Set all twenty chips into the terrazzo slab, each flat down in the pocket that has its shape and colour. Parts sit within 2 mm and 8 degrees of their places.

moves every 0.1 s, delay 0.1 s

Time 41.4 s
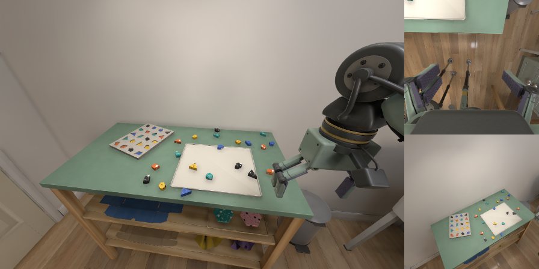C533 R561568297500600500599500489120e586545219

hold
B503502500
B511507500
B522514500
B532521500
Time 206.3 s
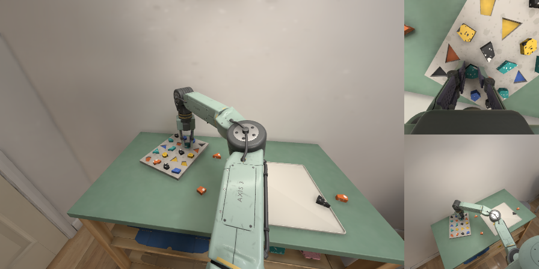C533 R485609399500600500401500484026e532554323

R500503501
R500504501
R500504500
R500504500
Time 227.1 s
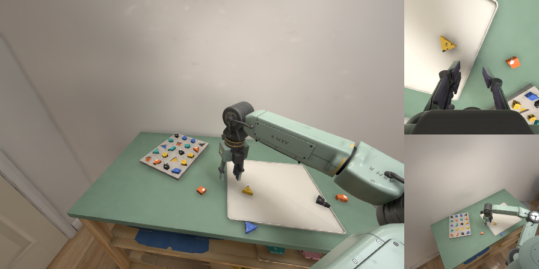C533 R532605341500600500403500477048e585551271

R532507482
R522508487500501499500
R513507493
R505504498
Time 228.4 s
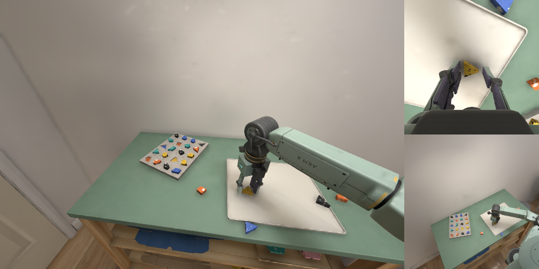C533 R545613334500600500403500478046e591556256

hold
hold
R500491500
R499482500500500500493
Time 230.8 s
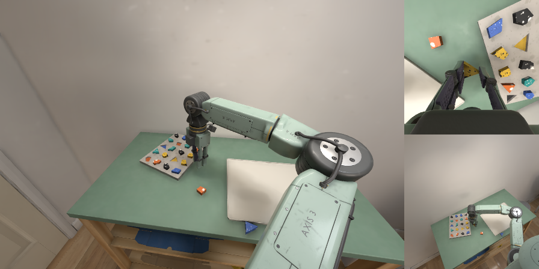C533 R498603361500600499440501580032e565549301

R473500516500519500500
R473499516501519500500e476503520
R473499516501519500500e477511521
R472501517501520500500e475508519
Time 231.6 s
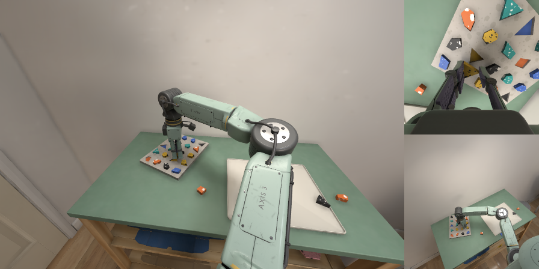C533 R475604375501600499495501600032e543550317

R493510504501506501500
R497507501
hold
R501501500500500500500
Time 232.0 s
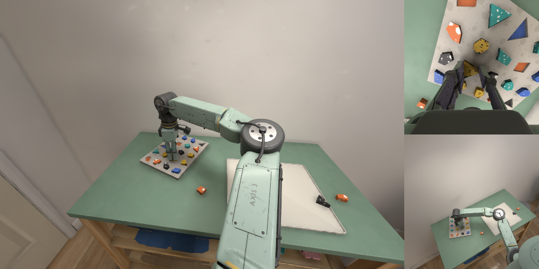C533 R471609377500600500505500600032e540552319

hold
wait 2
R500501500
R501503500
R501504500
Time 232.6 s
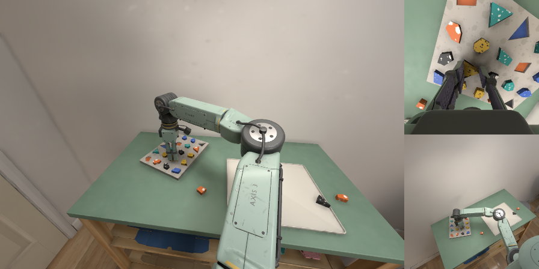C533 R471609377500600500505500600032e540552319

R500504500
R500504500
R500504500
hold
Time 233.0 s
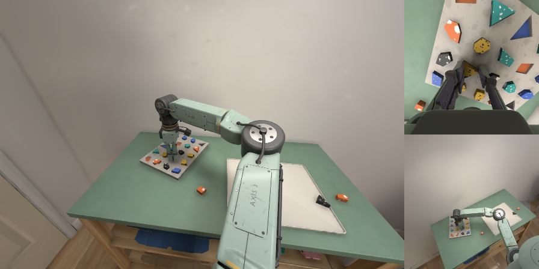C533 R471611378500600500505500600032e540553319

hold
hold
R500500500500500500514
R500500500500500500507
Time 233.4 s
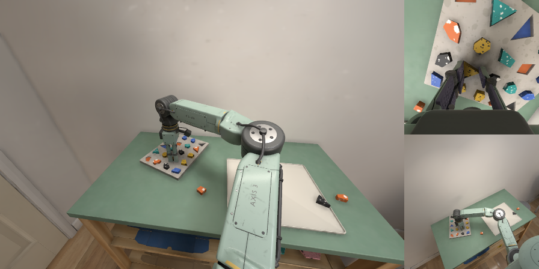C533 R471611378500600500505500600032e540553319

hold
hold
hold
hold
R500494500
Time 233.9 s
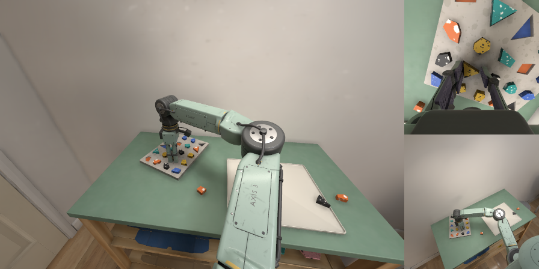C533 R471611378500600500505500600039e540553319

R501488500
R504486498
R509488496500501500506
R521491492500503500500
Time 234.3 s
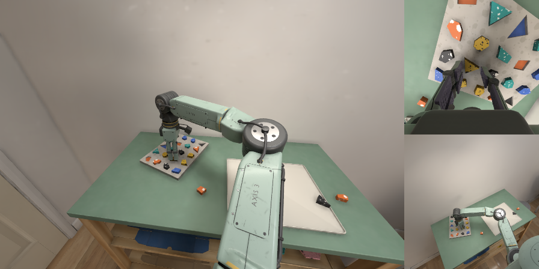C533 R472607377500600500505500600039e541551319

R532495488500504500500
R543497484500505500500
R549499481500505500500
R551500480499505500500
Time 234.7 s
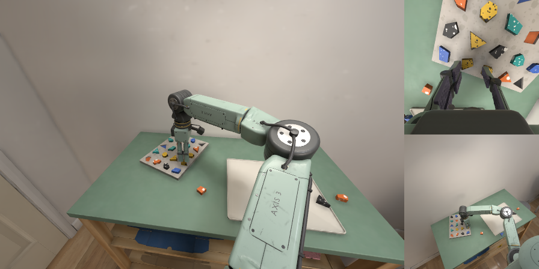C533 R487605371500600501512499599045e552548311

R552500480499505500500e537501469
R550500481499505500500e534502468
R551500481499505500500e531500465
R551500480499505499500e529501463
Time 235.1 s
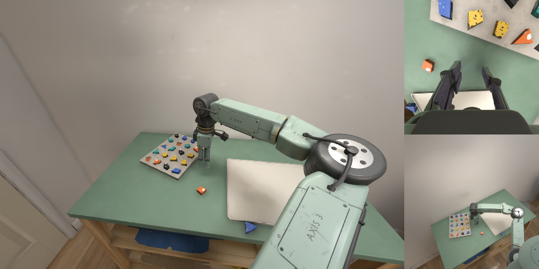C533 R510605363500600500519500598045e569548297

R551500480499506499500e526503464
R551500481500506500500
R551500480500505500500
R552500480499505500500
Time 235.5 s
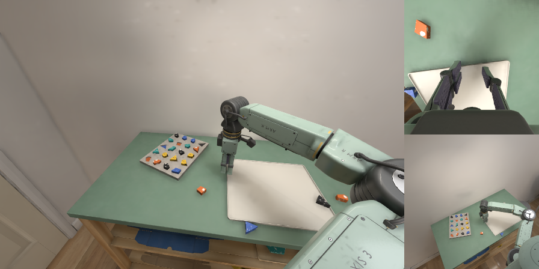C533 R532605354500600501528499596045e581549280

R550500481499505499500
R550500481499505499500
R552500480500505500500
R551500481500505500500e510507467
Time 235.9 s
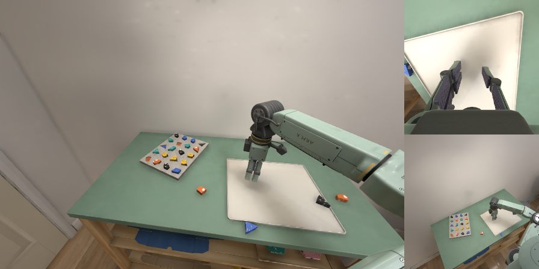C533 R555605345500600500535500594045e588550263

R550500481499505499500e508507470
R550500480499505499500
R550500481500506500500
R551500480500506500500
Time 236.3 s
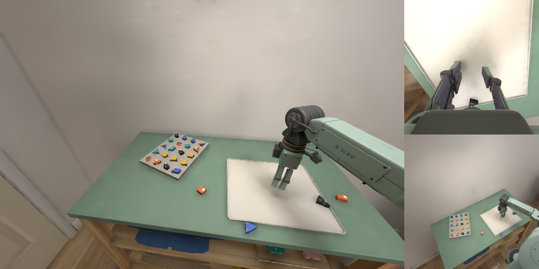C533 R577605336500600500542500591045e591553249

R550500481500505499500
R550502481500505499500
R546504482500505499500
R536506486499504499500
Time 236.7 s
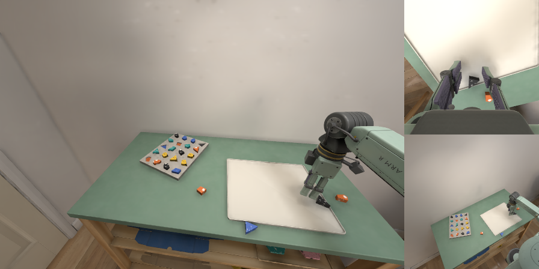C533 R599605328500600500549500587045e592555239

R526508490499503500500
R514507495500502500500
R505504498
R500502500
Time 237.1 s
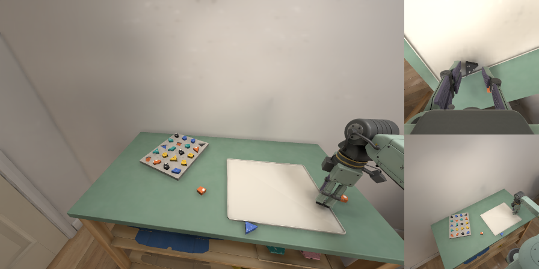C533 R609608324499600500553500585045e593557236

hold
hold
hold
R500504500
R500509500
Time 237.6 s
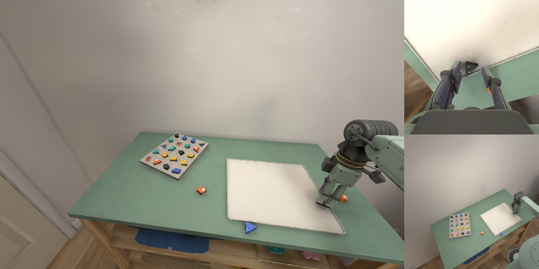C533 R609609324500600500553500585045e593557236

R500511500
R500509500500500500478
R500505500
R500503500
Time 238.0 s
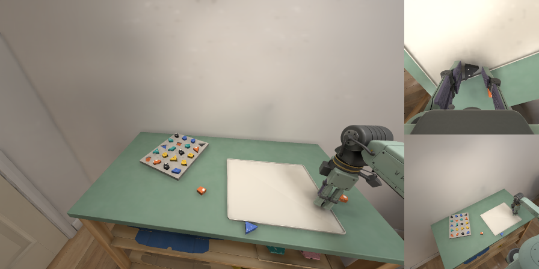C533 R609613324500600500553500585041e593559236

hold
hold
R500491500
R500482501
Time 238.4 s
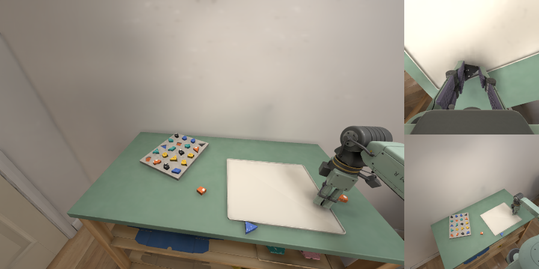C533 R609613324500600500553500585030e593559236

R497478503500498500500e498493504
R492481506500496500504e499495507
R482486514500492500500
R472491521500488500500
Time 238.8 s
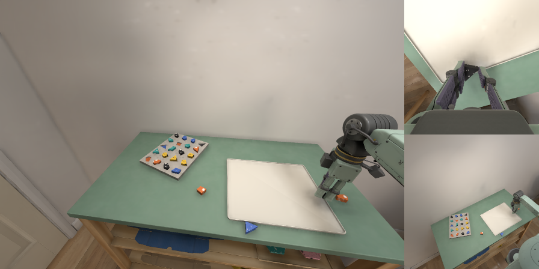C533 R606604326500600500549500587029e593556237

R464496527500485500500
R459499532500484500500
R456501534500484500500
R457501533500484500500
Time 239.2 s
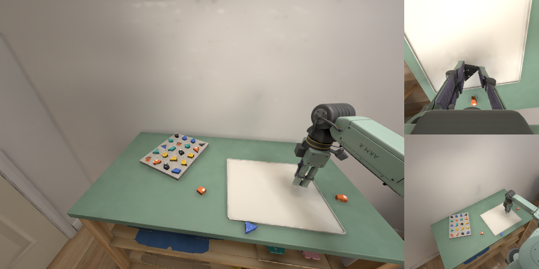C533 R590603339500600500528500596030e592555248

R457500533500483500500
R458500532500483500500
R458500532501484501500
R457500533501484501500
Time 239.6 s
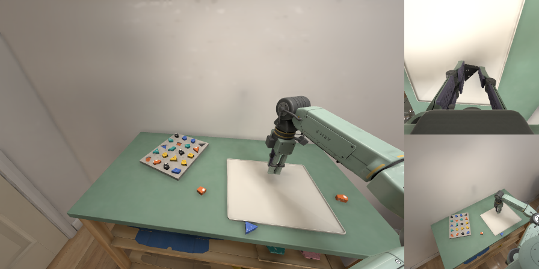C533 R571603353501600499503501600030e589554264

R457500534501483500500
R457500533501483500500
R458500532500484500500e480505540
R457500533500484500500
